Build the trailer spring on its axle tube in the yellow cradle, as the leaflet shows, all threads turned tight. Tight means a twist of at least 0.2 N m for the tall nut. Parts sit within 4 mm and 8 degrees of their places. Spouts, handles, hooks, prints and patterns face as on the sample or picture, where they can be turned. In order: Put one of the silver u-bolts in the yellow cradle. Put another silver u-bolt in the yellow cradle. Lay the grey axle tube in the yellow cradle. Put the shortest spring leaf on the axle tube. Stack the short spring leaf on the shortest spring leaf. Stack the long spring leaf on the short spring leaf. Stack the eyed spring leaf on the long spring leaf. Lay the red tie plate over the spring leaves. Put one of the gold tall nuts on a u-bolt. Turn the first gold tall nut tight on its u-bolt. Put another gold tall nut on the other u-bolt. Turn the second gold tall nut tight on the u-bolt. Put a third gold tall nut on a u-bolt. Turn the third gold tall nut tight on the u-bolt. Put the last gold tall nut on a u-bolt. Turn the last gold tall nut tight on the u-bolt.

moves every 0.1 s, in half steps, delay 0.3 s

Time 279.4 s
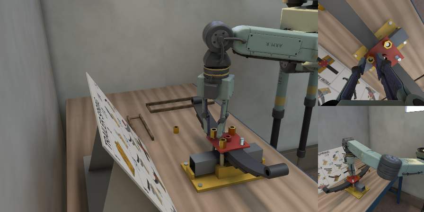C523 R534597434500600499593500464027e623550442

R505500504499388502500
R505500504500390503500
R505500504502390501500e506492502
R505500504502388501500
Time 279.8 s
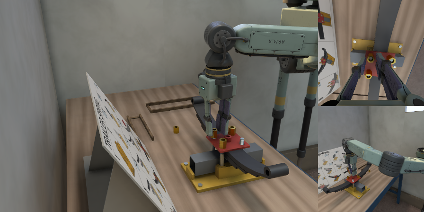C523 R536597434500600500589500546027e625546444

R501500506502386501500e503494503
R501498506500388500500e501506498
R499500507500390500500
R498502506502388501500e500500500
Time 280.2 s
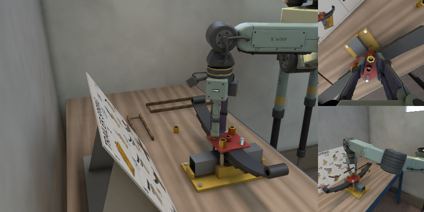C523 R537597435500600500525500597027e627542445

R498500506502386501500e497506497
R497500503502388501500
R495500503500390500500e496502499
R495498503500386500500e496504499
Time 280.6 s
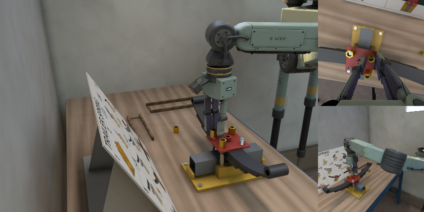C523 R536597437500600500445500584027e627542445

R494500501500386500500e496498502
R494500498500386500500e493504499
R493500499502388501500
R494502498502394501500e497500500
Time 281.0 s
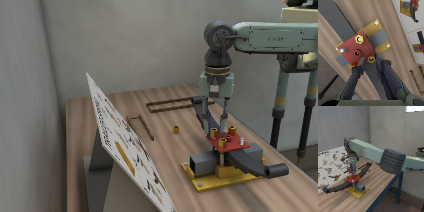C523 R535597437500600500401500516027e626543445

R496500499499410502500e495510496
R498500499500438500483
R498500499500466500500
hold
